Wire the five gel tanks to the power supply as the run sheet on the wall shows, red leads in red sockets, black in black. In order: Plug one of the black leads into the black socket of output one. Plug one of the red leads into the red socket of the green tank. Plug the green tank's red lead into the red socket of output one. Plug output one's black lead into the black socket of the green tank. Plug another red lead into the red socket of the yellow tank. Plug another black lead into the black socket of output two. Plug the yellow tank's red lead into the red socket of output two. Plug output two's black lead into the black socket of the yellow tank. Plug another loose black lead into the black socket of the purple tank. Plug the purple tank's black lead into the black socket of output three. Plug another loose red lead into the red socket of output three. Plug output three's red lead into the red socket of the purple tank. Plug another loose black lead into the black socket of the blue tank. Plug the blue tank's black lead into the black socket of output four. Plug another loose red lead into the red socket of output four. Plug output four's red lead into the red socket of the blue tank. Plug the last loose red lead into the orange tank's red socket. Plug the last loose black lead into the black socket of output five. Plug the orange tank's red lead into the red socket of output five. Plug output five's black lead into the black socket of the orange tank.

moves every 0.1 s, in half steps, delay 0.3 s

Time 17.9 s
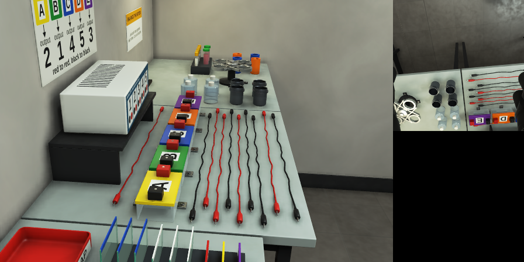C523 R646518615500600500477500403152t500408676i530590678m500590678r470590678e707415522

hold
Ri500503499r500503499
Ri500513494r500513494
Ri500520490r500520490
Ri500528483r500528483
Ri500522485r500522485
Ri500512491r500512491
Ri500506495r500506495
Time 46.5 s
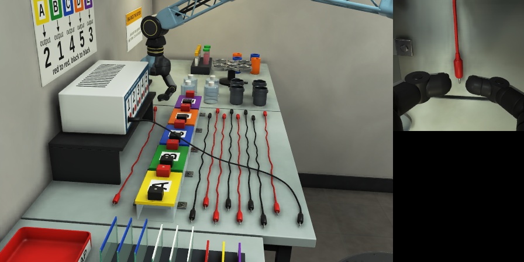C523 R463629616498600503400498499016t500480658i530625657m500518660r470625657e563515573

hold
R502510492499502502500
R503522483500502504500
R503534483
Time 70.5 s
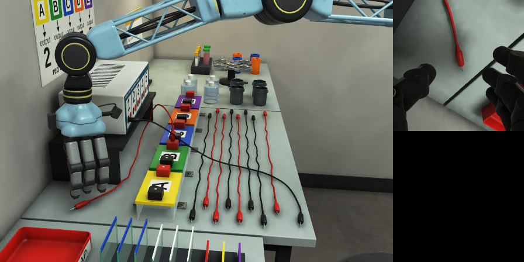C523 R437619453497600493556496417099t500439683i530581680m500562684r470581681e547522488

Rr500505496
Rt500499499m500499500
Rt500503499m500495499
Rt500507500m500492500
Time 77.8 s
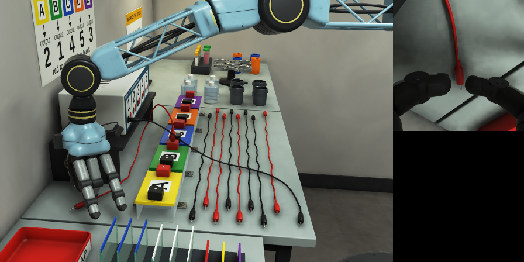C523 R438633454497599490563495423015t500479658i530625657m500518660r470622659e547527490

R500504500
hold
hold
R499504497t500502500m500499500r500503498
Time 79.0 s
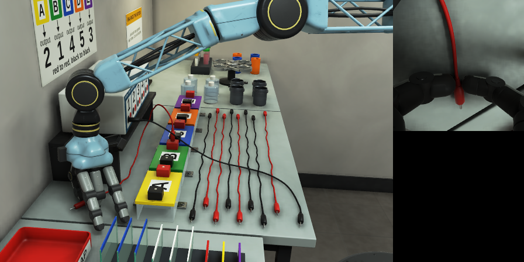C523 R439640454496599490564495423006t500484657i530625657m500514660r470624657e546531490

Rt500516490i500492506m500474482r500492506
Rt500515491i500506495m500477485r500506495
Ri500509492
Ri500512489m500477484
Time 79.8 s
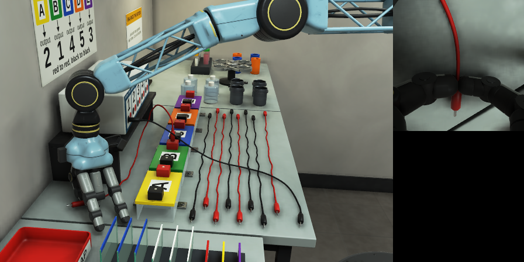C523 R439640454496599490564495423000t500487656i530627655m500509658r470626656e546532490

hold
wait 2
R503478499
R507450500
R516416500500504500500e505406522
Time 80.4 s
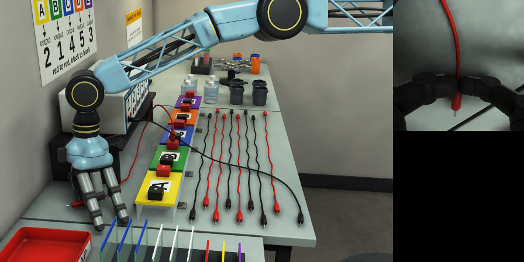C523 R439640454496599490564495423000t500487656i530622659m500509658r470626656e546532490

R525398501498506499500e509390536
R534390502497510498500e517382550
R545396506497514498500e520386564
R555398510495516497500e526392581
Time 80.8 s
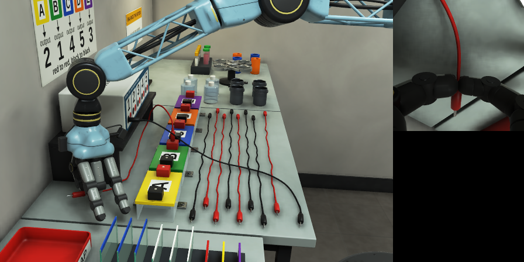C523 R441631454496599490563495422000t500487656i530622660m500509658r470626656e547520492

R565400516490518497500e532394590
R576406525485518493500
R589418535477518491500
R592432549472518488500e561404600
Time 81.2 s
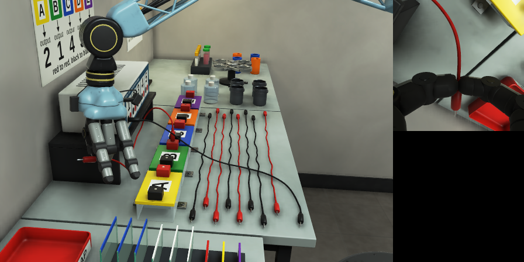C523 R452605455495599487554492416000t500487656i530622660m500509658r470626656e554488510

R587446569468520488500e563414592
R574458587466522487500e562428579
R554474608468524488500e555446568
R535488624470528489500e545468569
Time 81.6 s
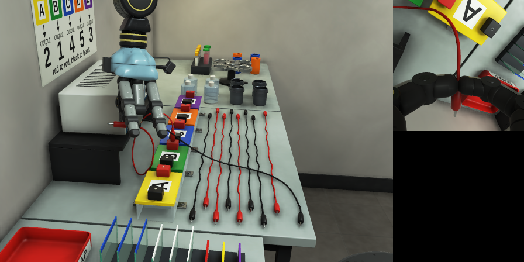C523 R468590461497597475543478412000t500487656i530622660m500509658r470626656e563471525

R518502632471530490500e533494588
R503520630475530492500e521522601
R490552613476530493500e501552599
R483576583479526492500
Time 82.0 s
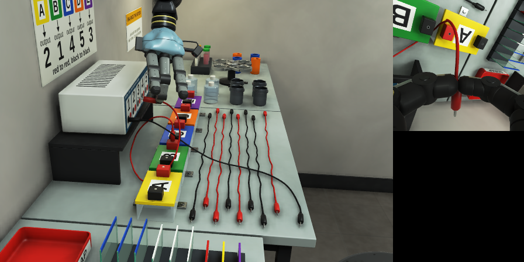C523 R481583482497589454524456413000t500487656i530622660m500509658r470626656e576457540

R474586538485516493500
R475578503491508495500
R479560485
R487540487500502500500
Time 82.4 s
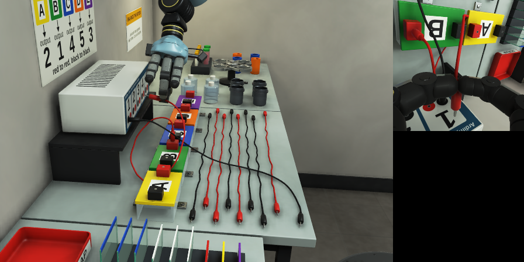C523 R480593505490580440503440420000t500487656i530622660m500509658r470626656e577466561

R494518494
hold
hold
hold
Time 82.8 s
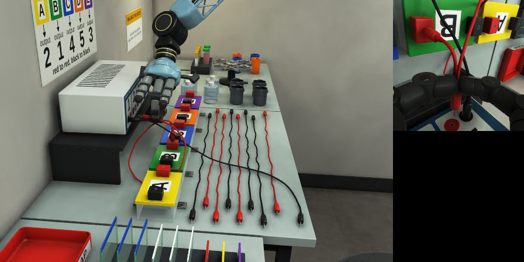C523 R475606504490577438498437422000t500487656i530622660m500509658r470626656e571479563

hold
R496498502
R492494505
R491494504
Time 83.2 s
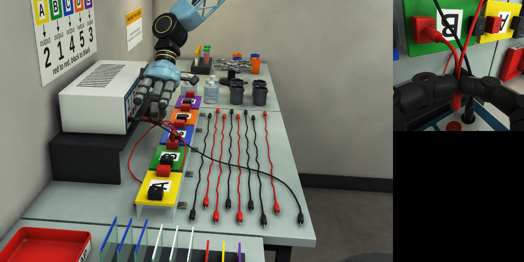C523 R475607504490578438498437422000t500487656i530622660m500509658r470626656e570479563

R491494504
R491496504
R491496504
R490500501
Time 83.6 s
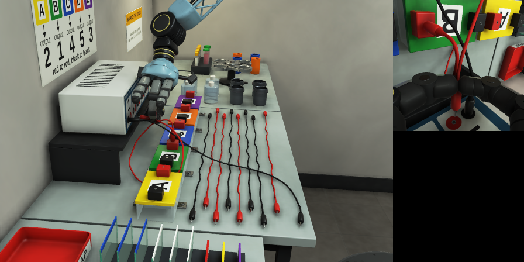C523 R473606505489578438498437422000t500487656i530622660m500509658r470626656e570479563

R490502497
R491504495
R493504496
R494502499
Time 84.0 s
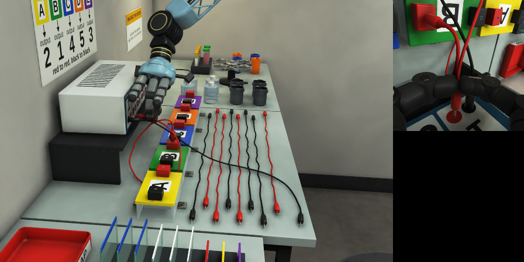C523 R471605505490578438498437422000t500487656i530622660m500509658r470626656e569481562

R493500500
R495496504
R497492505
R498488508
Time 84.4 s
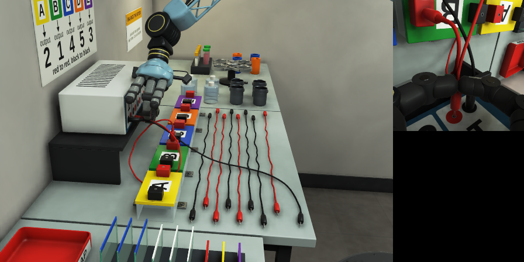C523 R469606505490578438498437422000t500487656i530622660m500509658r470626656e568482562

R497488510
R498490511
R498490511i500506494
R495490509
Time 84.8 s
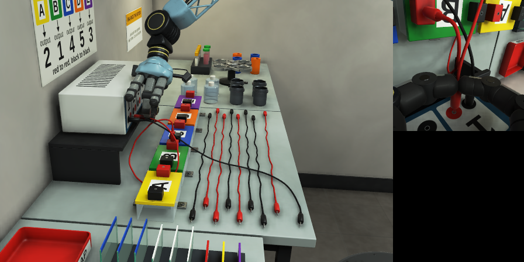C523 R469604506490578438498437422000t500487657i530622660m500509658r470626656e569481562

R491492506
R488496504
R486498503
R484496504i500505495
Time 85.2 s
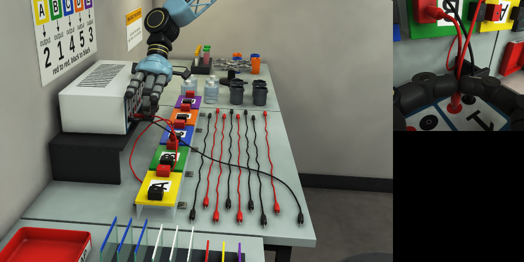C523 R469603507490578438498437422000t500487657i530623659m500509659r470626656e569481562

R484496504
R485496505
hold
hold
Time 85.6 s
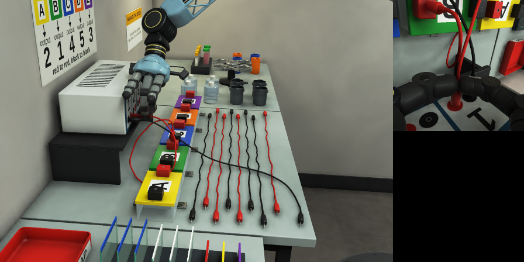C523 R467604507491578438498437422000t500487657i530624658m500509659r470626656e568482561

R493496503t500498501i500501499m500504501r500499501
Rt500493501m500509501
R496498502t500490502i500501499m500513502
R499500502t500490501i500503497m500510501
R502500501i500503497m500503500
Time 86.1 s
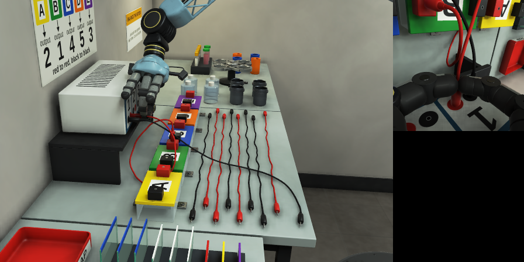C523 R467604507490578438498437422000t500487657i530624658m500509659r470626656e567483561

Rt500499500m500499500
Rt500502500m500498500
R502496501
R501492505
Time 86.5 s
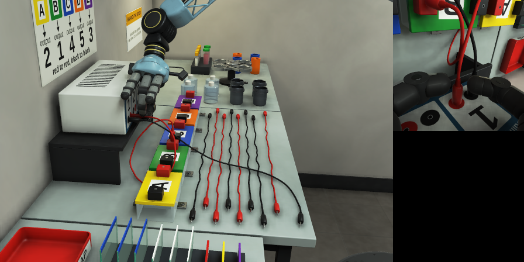C523 R467604507489578438498437422019t500478658i530623659m500520660r470625657e568482562

R504484509498502499500
R514472511500508493500e513470494
R528460508500518484500e522446483
R546446497500538472500e535420470
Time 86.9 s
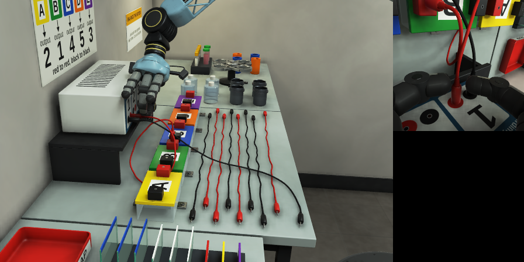C523 R467603508489578438498437422016t500479658i530623659m500518660r470625657e568482562

R562442491499558460500
R568448480498568452500
R565460474497572451500
R560474466496574453500
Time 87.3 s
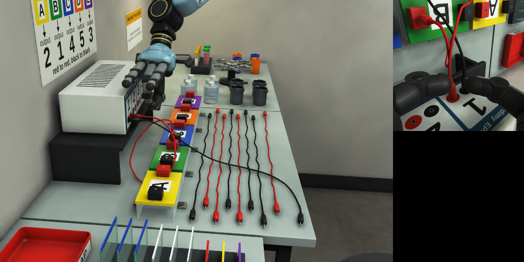C523 R473595509489579439478438424015t500480658i530622659m500518660r470625657e573471559

R557480464494576452500
R556484461492576451500
R557488460490576452500
R560492459491574450500e527458432
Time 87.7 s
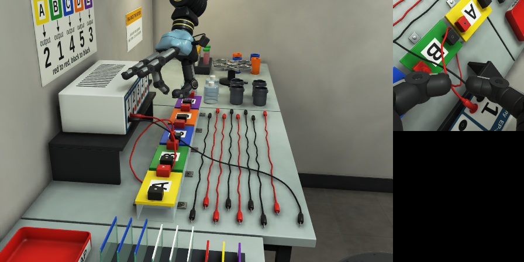C523 R487586504485582444424455453015t500480658i530622659m500518660r470625657e583452547

R562494460491570450500e522464429
R561498457493566449500e520470435
R563500458494564448500e517476440
R563500458496562449500
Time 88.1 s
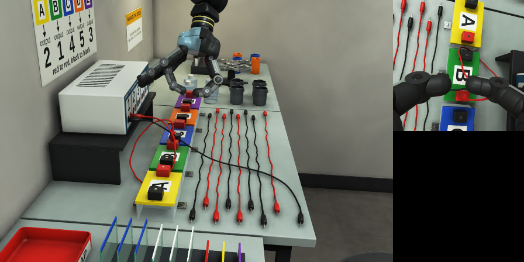C523 R499584496484584448401487509015t500480658i530622659m500518660r470625657e590441533

R564502457498558450500
R565504458501556452500
R564504459505556454500
R564504457506556455500
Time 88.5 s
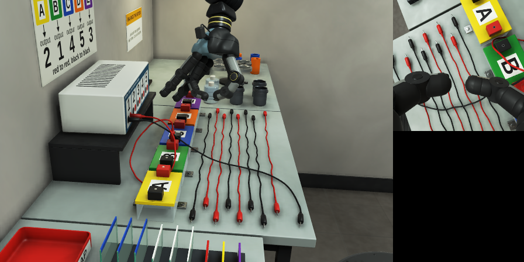C523 R513583487491586450420524555015t500480658i530622659m500518660r470625657e594435520

R562506456509558459500
R559508456514558462500
R558510458515560467500
R554512458517562473500
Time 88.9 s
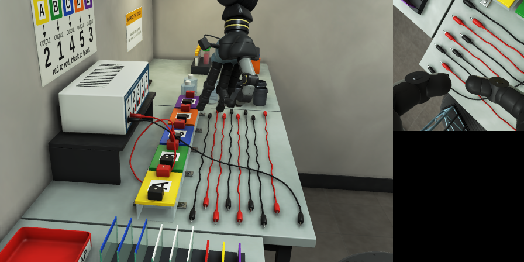C523 R527584477501588453463544582015t500480658i530622659m500518660r470625657e598432508

R550514460516562477500
R543516460515562483500e536490440
R539516463514562488500
R538520464515562490500
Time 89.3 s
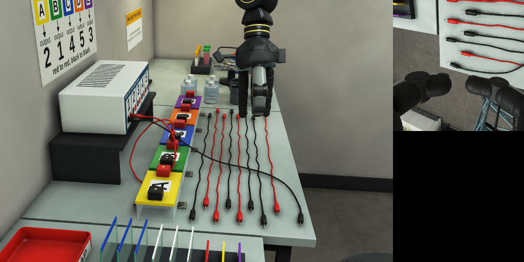C523 R540587468504592462514538592015t500480658i530622659m500518660r470625657e605428496

R537524466514560492500
R534528467511562493500
R535536465510566495500
R537544462509570496500
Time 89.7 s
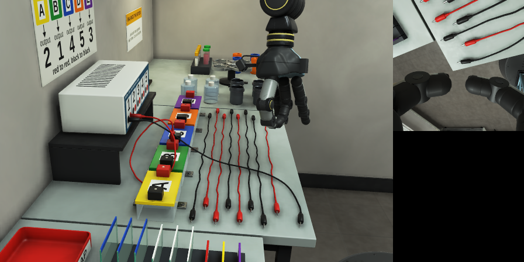C523 R549590461498596472558524578015t500480658i530622659m500518660r470625657e613426484

R539562463507574497500
R538584464503574495500
R530588474501560494500
R515572486501536498500
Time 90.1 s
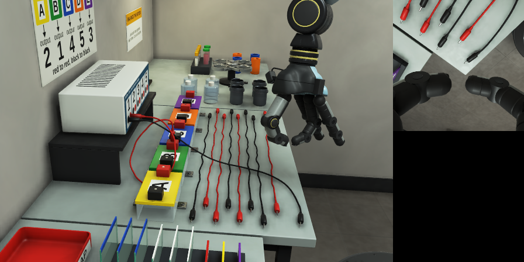C523 R556598453491598482590516542015t500480658i530622659m500518660r470625657e617428471

R509556494500520500500e442534507
R505546499498512499500e451532503
R504540498499508497500
R500530500
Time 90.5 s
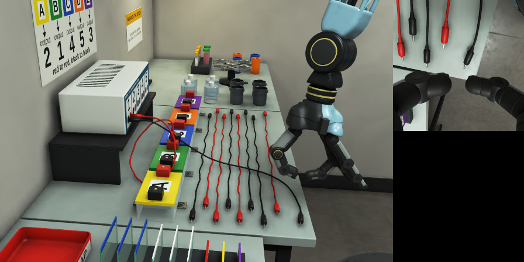C523 R562617448487599490599513498015t500480658i530622659m500518660r470625657e606439461

hold
R498502499499500502500
hold
hold
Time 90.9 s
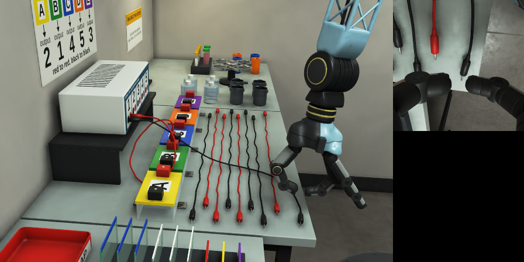C523 R563624448488599491599512493015t500480658i530622659m500518660r470625657e601444459

hold
R503512502499506495500e475506522
R506526501498514487500e465518516
R505540503496516484500e466534487
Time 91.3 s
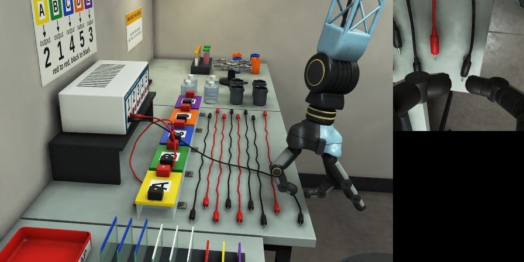C523 R563625447487599490599512493015t500480658i530622659m500518660r470625657e602445457

R512552500497518482500e469548467
R509548501498512487500
R502536501499506495500
R502518501
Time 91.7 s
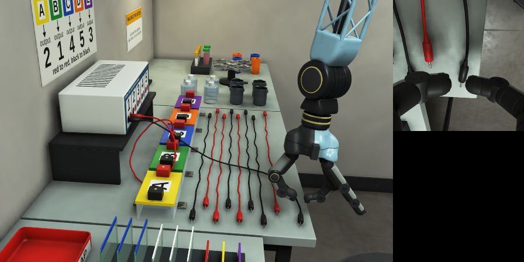C523 R564630448493599490599505485015t500480658i530622659m500518660r470625657e596449457

R500506500
hold
hold
hold
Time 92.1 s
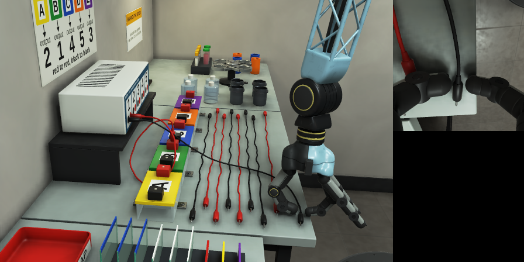C523 R565638448499599489598499478015t500480658i530622659m500518660r470625657e590456455

R500504500
R500508500
R500510500
R500510500
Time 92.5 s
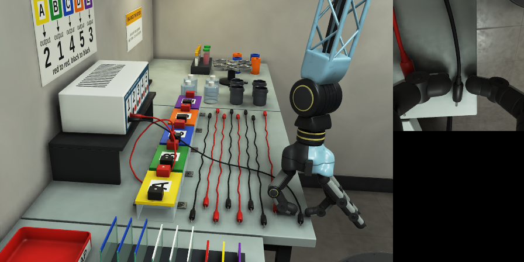C523 R565638448499599489598499478015t500480658i530622659m500518660r470625657e590456456

R500498500
hold
hold
hold
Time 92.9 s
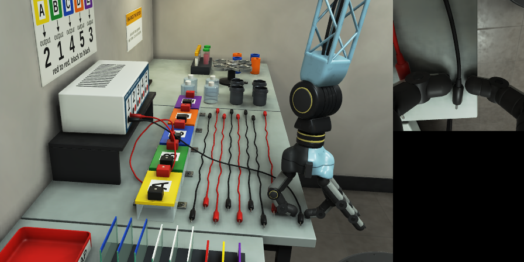C523 R565639448498599489598499478014t500480657i530622659m500518659r470625657e588457456

hold
hold
R500502500t500502500i500502498m500497500
R501504498t500504500m500495500
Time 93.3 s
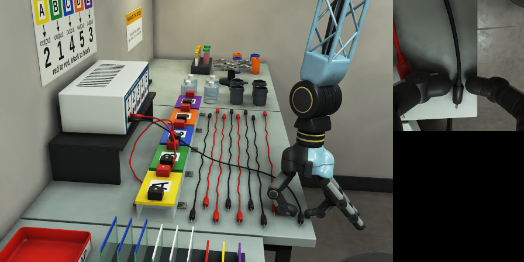C523 R565639448499599489598499479015t500480658i530622659m500518660r470625657e589456456

R501504498
Rt500503500m500495500
Rt500503501m500496501
Rt500503501m500496501
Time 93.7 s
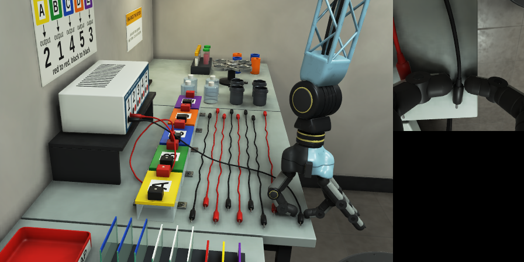C523 R565639447498599489598499479011t500481657i530622660m500516660r470625657e589457456

Rt500498501m500500501
R500504500t500504497i500501499m500490494r500498502
Rt500511492i500498502m500480486r500494505
Rt500517489i500494505m500473480r500491508
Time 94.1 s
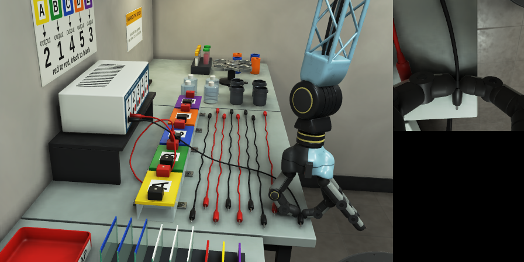C523 R565639447498599489598499479003t500485657i530621660m500511660r470625657e589457456

Rt500517490i500506494m500474481r500503497
Ri500507494m500475482
Ri500508493
hold
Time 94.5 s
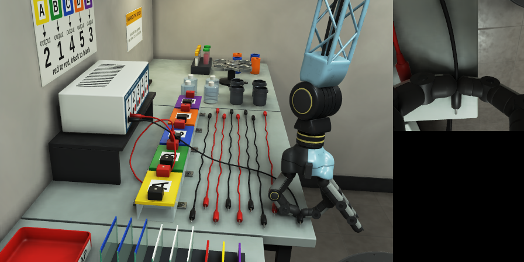C523 R565640447498599489598499479000t500486656i530619662m500508657r470620661e588457456

hold
hold
hold
hold
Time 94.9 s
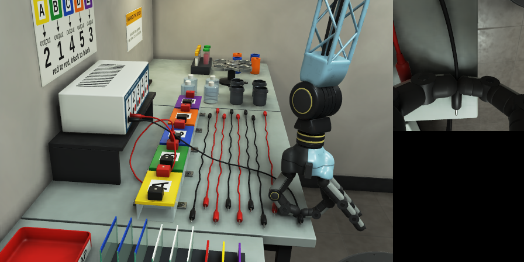C523 R565639447498599489598499479000t500486656i530626655m500508658r470626656e588457456

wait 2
R498478503502498501500
R495452509501494505500
R485420517502488513500
R473400526504480516500
R456392530505472522500
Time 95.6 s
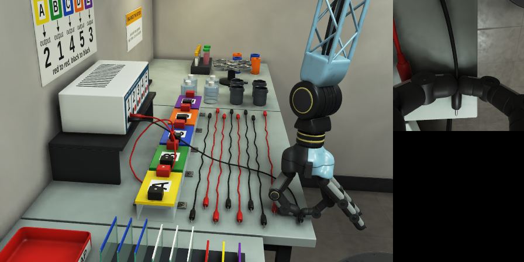C523 R564636448498599490598500480000t500487656i530626655m500508658r470626656e592453457

R444396531507464527500
R425408539510458530500
R418420539515456530500
R415434533521456531500
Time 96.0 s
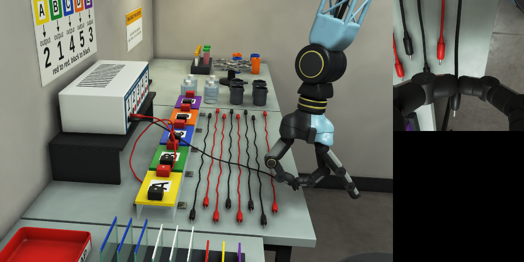C523 R559618452488599490599512494000t500487656i530626655m500508658r470626656e604440462

R412446533526458534500
R410456532532460536500
R410464532538462537500
R414472530542466542500
